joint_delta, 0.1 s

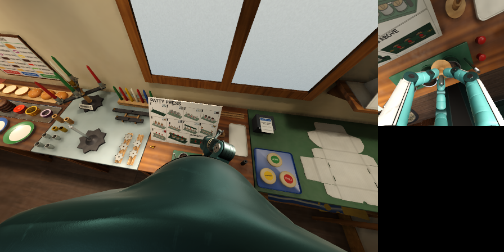R joints 25 -8 135 34 -102 135, 339 -54 109, 1 -1 -100, -82 -58 0, 12, tips 0 -13 152, 13 7 152, -14 8 152. Torso joints 738. Base. Camera 96 12 797, 50 9 -86, 17 -99 0

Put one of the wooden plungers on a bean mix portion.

R402464524496513507488t500509495i488493493m513493493 B500500500
